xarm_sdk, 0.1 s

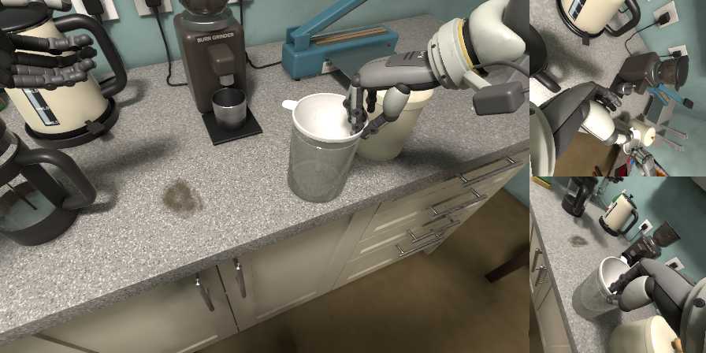R 489 -185 151, 8 7 -99, 69 71 11, 0, tips 14 29 105, 22 40 105, 4 40 104, -10 43 103, -23 40 92. L 542 131 278, 23 -97 -7, -50 -18 85, 44, tips 13 -11 104, 18 -67 105, 3 -68 106, -10 -68 102, -23 -70 92. Camera 227 -13 389, 64 -10 -76, -16 -99 0
right.set_servo_cartesian([489.4, -184.9, 151.3, 173.8, 0.3, 135.8])
right.set_gripper_position(0)
right.move_thumb(14.3, 29.4, 104.6)
right.move_index(21.7, 39.6, 104.7)
right.move_middle(4.1, 40.2, 104.2)
right.move_ring(-10.1, 43.4, 102.5)
right.move_little(-22.7, 39.8, 91.9)
left.set_servo_cartesian([542.2, 130.5, 278.3, 94.7, -32.0, 10.7])
left.set_gripper_position(467)
left.move_thumb(12.5, -10.6, 104.0)
left.move_index(17.9, -67.4, 105.0)
left.move_middle(3.5, -67.7, 105.6)
left.move_ring(-10.5, -67.8, 102.3)
left.move_little(-22.6, -69.6, 92.2)

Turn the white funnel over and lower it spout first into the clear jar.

right.set_servo_cartesian([489.4, -184.9, 147.3, 173.8, 0.3, 135.7])
right.set_gripper_position(5)
right.move_thumb(15.9, 50.3, 95.9)
right.move_index(16.1, 29.5, 100.4)
right.move_middle(3.4, 37.8, 103.2)
right.move_ring(-9.7, 39.2, 100.5)
right.move_little(-22.6, 39.8, 91.9)
left.set_servo_cartesian([542.2, 130.5, 278.2, 94.7, -32.0, 10.7])
left.set_gripper_position(472)
left.move_thumb(12.6, -10.5, 104.0)
left.move_ring(-10.4, -68.0, 102.3)
